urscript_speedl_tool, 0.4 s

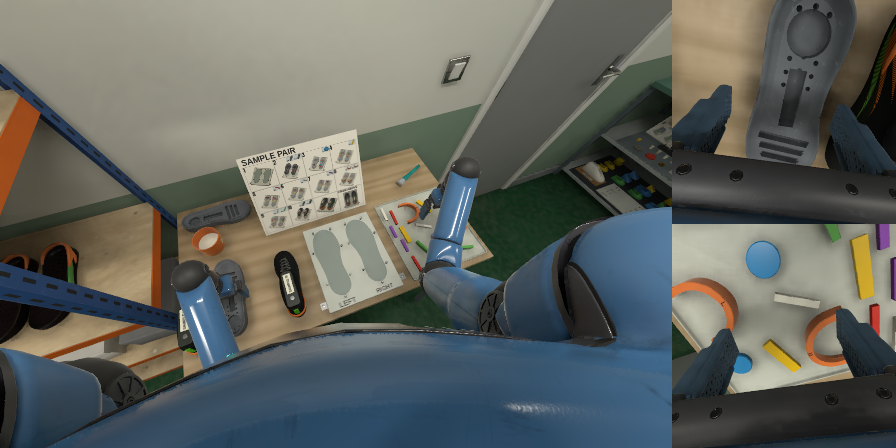R 362 722 461, 0 100 0, -98 0 -18, 94. L -331 753 166, 0 100 0, -94 0 -35, 94. Base. Head -10 60. Camera 821, 0 87 50, 100 0 0

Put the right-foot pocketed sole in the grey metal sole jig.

speedl(in_tool([0.000, 0.000, 0.000, 0.00, 0.00, 0.00]), a=5) # right
rq_move(0) # right
speedl(in_tool([0.001, 0.011, 0.023, 0.00, 0.00, 0.00]), a=5) # left
rq_move(0) # left
set_base([0.000, 0.000, 0.000])
set_head([0.00, 0.00])
